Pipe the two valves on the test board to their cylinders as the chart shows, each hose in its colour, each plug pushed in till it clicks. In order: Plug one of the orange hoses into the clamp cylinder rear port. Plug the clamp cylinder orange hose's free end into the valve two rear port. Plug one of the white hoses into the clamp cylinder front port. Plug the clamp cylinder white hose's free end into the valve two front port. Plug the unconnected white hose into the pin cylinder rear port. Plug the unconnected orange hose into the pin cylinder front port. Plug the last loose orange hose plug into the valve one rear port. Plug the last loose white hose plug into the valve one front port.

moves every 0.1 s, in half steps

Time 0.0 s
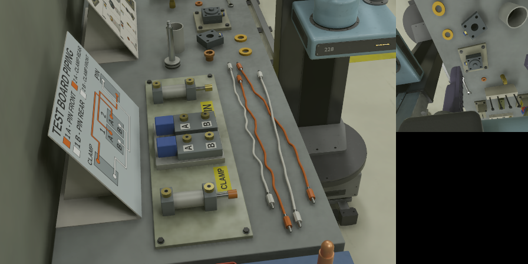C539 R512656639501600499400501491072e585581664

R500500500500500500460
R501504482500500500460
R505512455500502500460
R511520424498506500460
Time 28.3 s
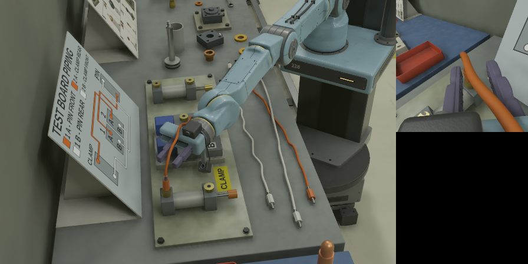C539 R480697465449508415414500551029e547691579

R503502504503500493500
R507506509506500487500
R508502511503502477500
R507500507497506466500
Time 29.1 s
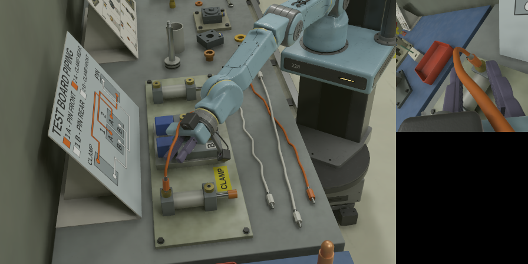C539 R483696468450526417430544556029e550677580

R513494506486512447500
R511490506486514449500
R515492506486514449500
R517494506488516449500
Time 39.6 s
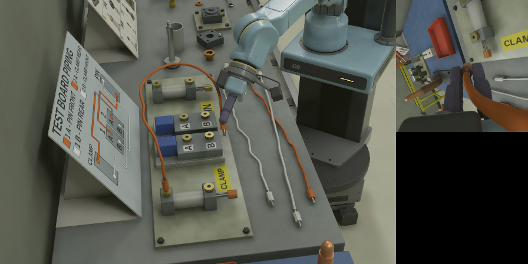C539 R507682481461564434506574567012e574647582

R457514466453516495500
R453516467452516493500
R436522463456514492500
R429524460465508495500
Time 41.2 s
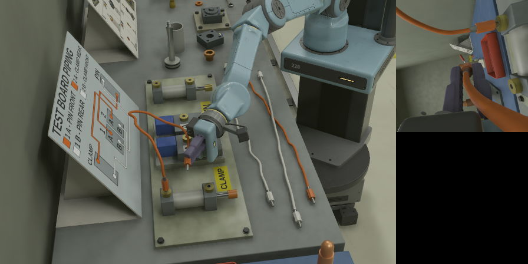C539 R488695468451509413504600508012e539673588

R476520502477504511500
R464518505487512508500
R464514505495514505500
R471510506498510500500
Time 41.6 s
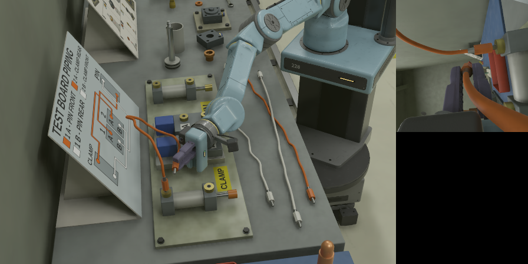C539 R480699469444499417499600499012e537685587

R479506505
R492500501500502500500
hold
hold
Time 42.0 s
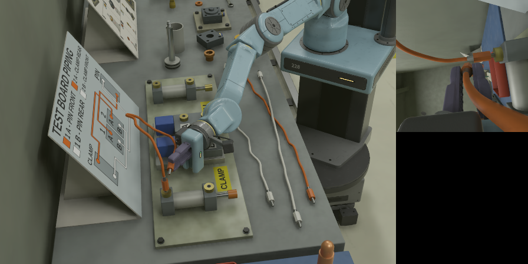C539 R479699469443499418499600499012e537687586

hold
R493504497502500500500
R489506494
R491506491504500497500
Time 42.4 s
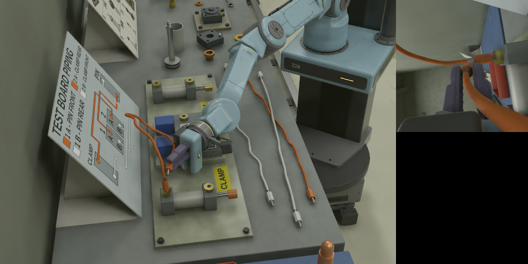C539 R477699469443500418499600500012e539689585

R491510491
R497512494504500497500
R499516496505500495500
R501520496505500495500
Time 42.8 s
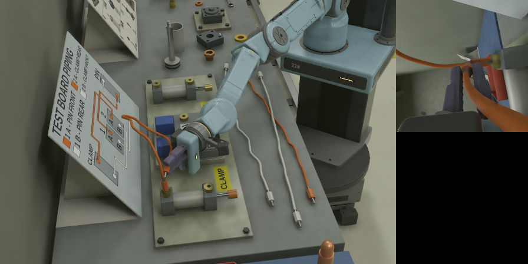C539 R476700468443503418502600502012e542692583

R503522495506500497500
R502526498507500495500
R502532498509500495500
R501534496
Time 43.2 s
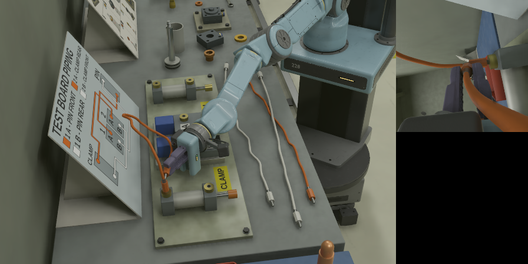C539 R476701468442504418503600503012e543694581

R503536495509498495500
hold
hold
hold
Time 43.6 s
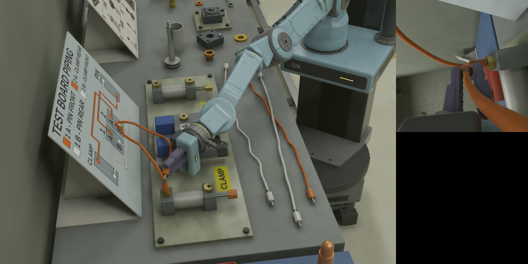C539 R476702468443505418503600504012e544695581

R505536495
R505540495509500495500
hold
hold
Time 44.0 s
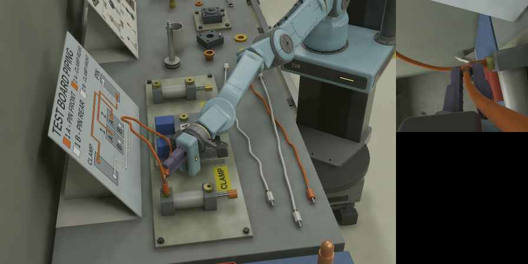C539 R476702468442506419504600504012e545696580

hold
hold
hold
hold
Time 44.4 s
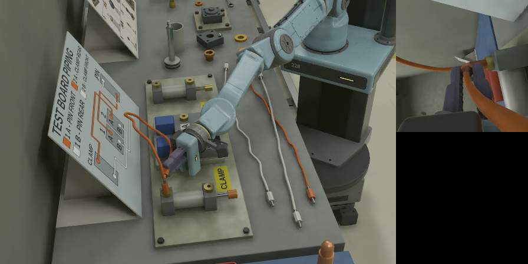C539 R476702468442506419504600504012e545696580

hold
hold
hold
R510520497504498499500
R514502496500496502500
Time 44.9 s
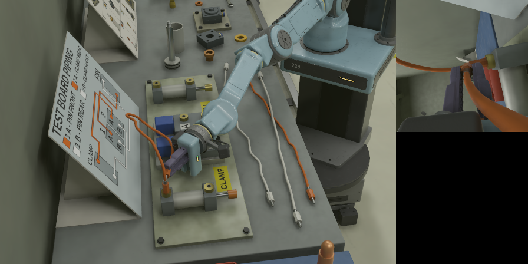C539 R477702468442505419503600504012e544693581

R518490499506488497500
R521480503511480494500
R519474505515482492500
R515484504517488491500
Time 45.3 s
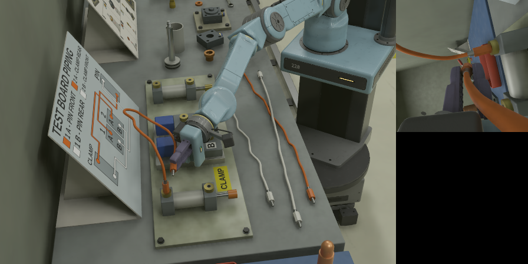C539 R481698468452514413507599513012e539682586

R516488500515490492500
R512486502515490492500
R515482504519490495500
R521480505524490500500
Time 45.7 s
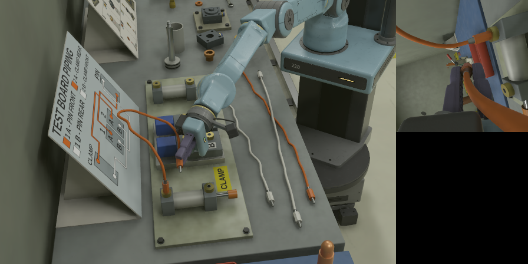C539 R484695469460528413509596526012e545674584

R521480507527490506500
R522484511530488510500
R526486514535486515500
R531484522537486517500
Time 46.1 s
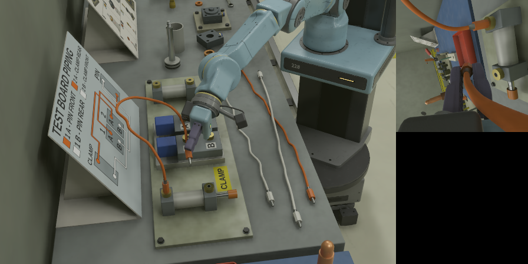C539 R490691472465545418497587549012e551667582

R537486529535486517500
R531490546529486516500e520416527
R522492564526486514500
R516494579527484516500
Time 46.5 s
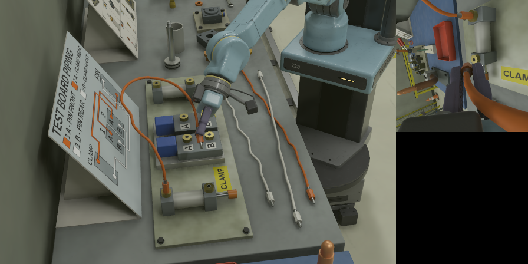C539 R496689483467558425481574565012e556650587

R513502587529482518500
R504506592533484519500
R496508598535488519500
R493510600535490519500
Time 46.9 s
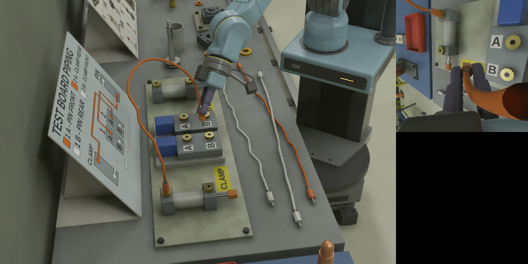C539 R496690503465569437464553577012e560634598

R487514601537490517500
R482516596541488514500
R478516582542486510500
R473518567540484512500
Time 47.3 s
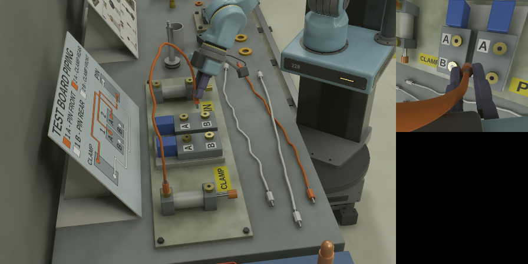C539 R492693523463581455452525584012e562626604

R469520549539482515500
R470526527533482515500
R470532504522486513500
R475534494514492510500
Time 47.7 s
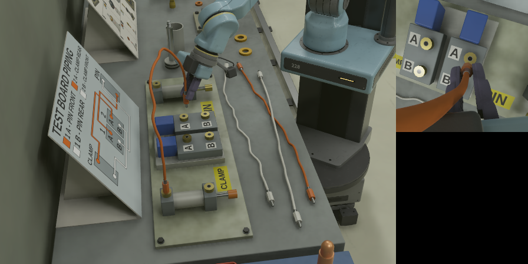C539 R486699528459586468441502581012e561630601

R483528492
R491518495
R496508499
hold
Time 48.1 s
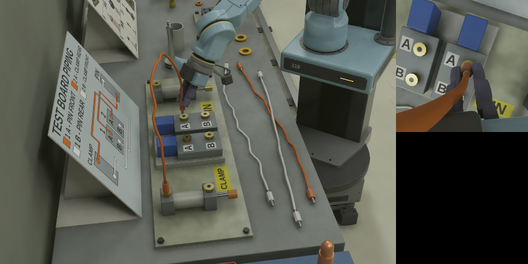C539 R484702527458585469441500580012e559633599

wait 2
R502506502
R505510503
R504512501
R502516502500498500500
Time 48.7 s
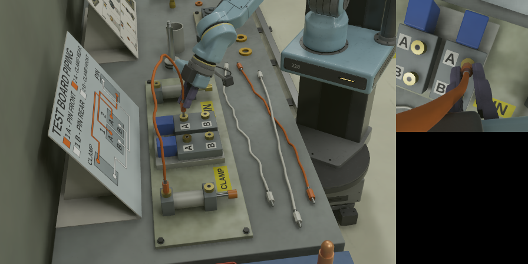C539 R485704527458585469441500580012e559633599

R500520500
R498522500
R500526500
R500530500
